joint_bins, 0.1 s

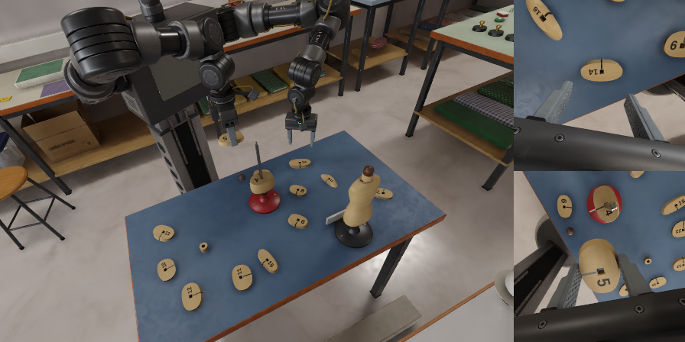R joints 117 6 -101 121 -69 19 -34, 388 -40 307, 0 0 -100, 86 -50 0, 51. L joints 99 32 -125 120 -60 -7 -67, 431 241 122, 0 0 -100, -87 -50 0, 73. Torso joints 765. Base. Camera 950 -408 809, -56 44 -71, 70 71 -11

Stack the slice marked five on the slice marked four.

130 127 122 119 131 131 111 111 128 128 128 128 128 128 128 169 128 128 128 128
